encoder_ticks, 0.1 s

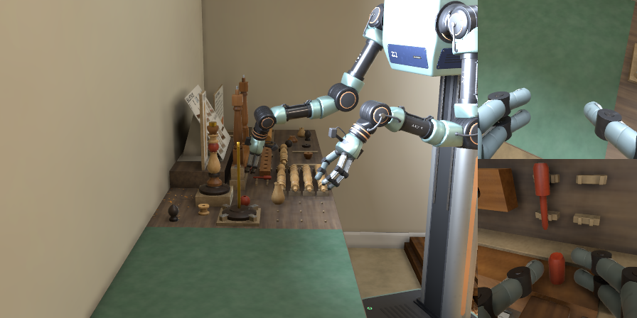R joints 22 6 62 -18 -76 -73, 564 -379 70, 14 -39 -91, 30 89 -34, 27, tips 0 -22 146, 12 21 147, -12 24 147. L joints -3 9 113 8 -69 92, 542 269 208, 64 -2 -77, -3 -100 0, 51, tips 0 35 145, 12 -34 147, -12 -34 147. Torso joints 822. Base. Camera 1190 1655 681, -27 -93 -26, -96 28 -1
2301,2113,2753,1844,1189,1220,27,0,-22,146,12,21,147,-12,24,147,2012,2153,3332,2144,1257,3096,51,0,35,145,12,-34,147,-12,-34,147,822,0,0,2048

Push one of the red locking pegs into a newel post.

2278,2109,2804,1841,1161,1215,27,0,-22,146,12,22,147,-12,23,148,2012,2154,3333,2144,1257,3097,52,0,35,145,12,-34,146,-12,-34,147,822,0,0,2048
